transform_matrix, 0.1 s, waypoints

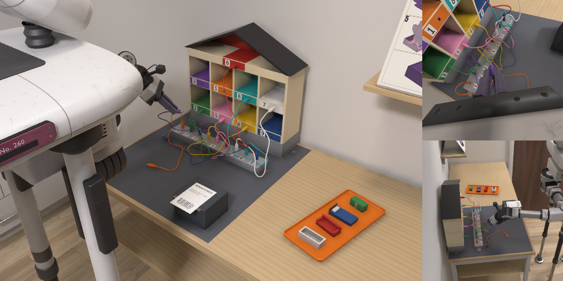R 692 206 171, 40 -54 -74, -80 -61 1, 10. Base. Camera -218 -740 865, 64 55 -53, 64 -77 -2
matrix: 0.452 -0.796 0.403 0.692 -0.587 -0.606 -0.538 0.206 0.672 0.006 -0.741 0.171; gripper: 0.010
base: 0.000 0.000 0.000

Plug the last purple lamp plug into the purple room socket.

matrix: 0.509 -0.730 0.457 0.702 -0.538 -0.684 -0.493 0.211 0.672 0.005 -0.740 0.178; gripper: 0.000
